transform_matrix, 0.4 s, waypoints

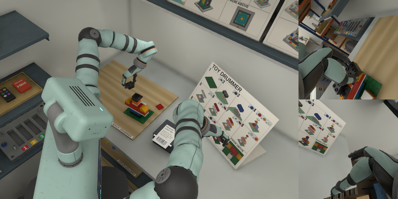R 461 86 326, 0 0 -100, 100 0 0, 81, tips 13 -10 103, 18 89 104, 3 90 105. L 204 571 167, 1 1 -100, 89 46 1, 26, tips 12 -20 104, 17 -58 105, 4 -58 105. Base. Camera 194 -455 1140, 7 68 -73, 100 -9 1
right matrix: -0.001 1.000 -0.003 0.461 1.000 0.001 -0.003 0.086 -0.003 -0.003 -1.000 0.326; gripper: 0.081; thumb: 0.013 -0.010 0.103; index: 0.018 0.089 0.104; middle: 0.003 0.090 0.105
left matrix: -0.461 0.887 0.006 0.204 0.887 0.461 0.005 0.571 0.002 0.007 -1.000 0.167; gripper: 0.026; thumb: 0.012 -0.020 0.104; index: 0.017 -0.058 0.105; middle: 0.004 -0.058 0.105
base: 0.000 0.000 0.000

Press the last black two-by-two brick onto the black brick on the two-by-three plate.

left matrix: -0.706 0.708 0.002 0.226 0.708 0.706 -0.005 0.516 -0.005 -0.002 -1.000 0.198; gripper: 0.011; thumb: 0.015 -0.042 0.097; index: 0.017 -0.043 0.101; middle: 0.003 -0.050 0.103
